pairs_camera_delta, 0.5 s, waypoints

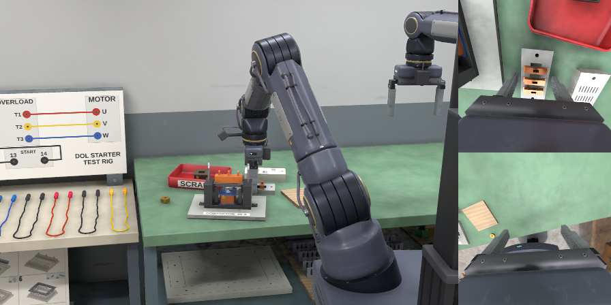R 486 -108 1558, 0 96 28, 100 -1 3, 110. L 69 90 1653, 0 96 28, 7 -28 96, 70. Base. Camera 577, 0 -96 -29

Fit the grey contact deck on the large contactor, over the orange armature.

R: position x=+0 y=+0 z=+0 rotation rx=+0.1 ry=+0.0 rz=+0.0 | L: position x=+0 y=+4 z=+1 rotation rx=+0.0 ry=-0.1 rz=+0.5 grip=-19
